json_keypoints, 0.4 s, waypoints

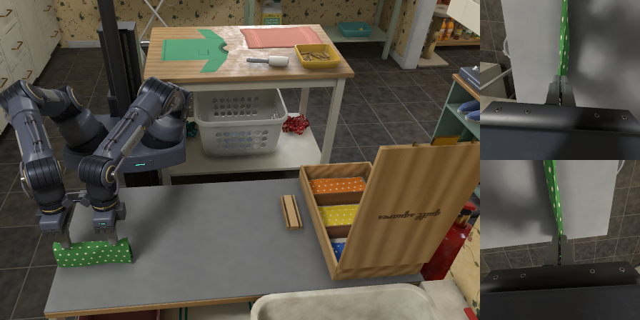R 652 -76 102, 9 0 -100, 100 1 9, 2. L 651 46 101, 9 0 -100, -100 0 -9, 2. Base. Camera 1396 294 946, -78 9 -62, 10 99 2
{"right": {"points": [641.6, -76.8, 221.2, 641.1, -76.5, 100.7, 662.7, -76.4, 102.5]}, "left": {"points": [641.2, 46.5, 220.8, 640.6, 46.2, 100.3, 662.2, 46.2, 102.1]}, "base": [0.0, 0.0, 0.000]}

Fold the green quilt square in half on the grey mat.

{"right": {"points": [638.7, -76.9, 216.2, 638.9, -76.6, 95.8, 659.2, -76.5, 97.5]}, "left": {"points": [638.0, 47.2, 215.9, 638.1, 46.9, 95.5, 658.6, 46.9, 97.2]}}
